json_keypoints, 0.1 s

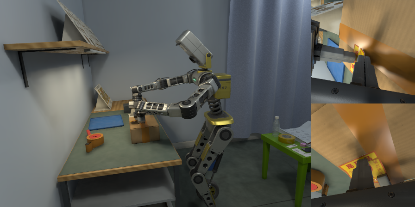R 539 94 120, 4 38 -92, -100 10 -1, 0. L 511 145 127, 13 -78 -62, -10 61 -79, 0. Base. Camera 380 1483 556, 2 -97 -23, -100 0 -6
{"right": {"points": [534.0, 48.2, 231.2, 549.2, 92.7, 120.4, 529.3, 94.6, 120.2]}, "left": {"points": [495.5, 238.2, 201.1, 510.0, 151.0, 119.3, 512.0, 138.8, 135.1]}, "base": [0.0, 0.0, 0.000]}

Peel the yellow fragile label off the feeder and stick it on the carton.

{"right": {"points": [532.4, 48.5, 226.6, 546.6, 92.5, 115.4, 526.7, 94.4, 115.4]}, "left": {"points": [495.8, 238.5, 201.0, 510.6, 151.4, 119.2, 512.7, 139.2, 135.0]}, "base": [-0.1, 0.0, 0.000]}
